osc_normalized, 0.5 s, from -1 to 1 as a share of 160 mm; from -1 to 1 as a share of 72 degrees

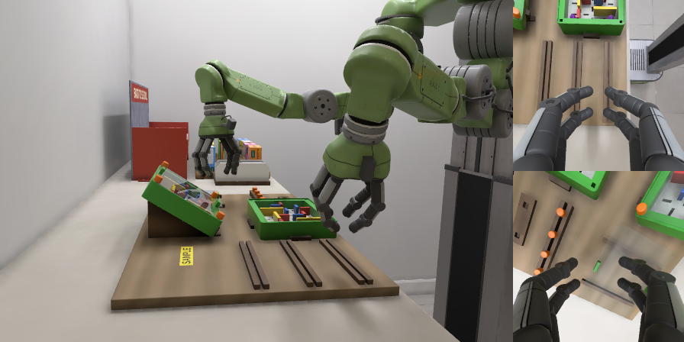R 609 -132 107, -6 8 -100, 87 49 -2, 59, tips 18 -37 147, 18 38 147, -18 38 147, -18 -37 146. L 445 377 108, 0 -42 -91, -100 0 -1, 16, tips 18 16 146, 18 -16 146, -18 -16 146, -18 15 147. Base. Camera 683 1002 277, -15 -98 -15, -99 15 2

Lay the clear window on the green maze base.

[0.398, 0.022, 0.005, 0.032, 0.008, -0.350, 0.06, 0.000, 0.000, 0.000, 0.000, 0.000, 0.000, 0.000, 0.000, 0.000, 0.000, 0.000, 0.000, 0.000, 0.000, 0.000, 0.000, 0.000, 0.000, 0.76, 0.000, 0.000, 0.000, 0.000, 0.000, 0.000, 0.000, 0.000, 0.000, 0.000, 0.000, 0.000, 0.000, 0.000, 0.000]
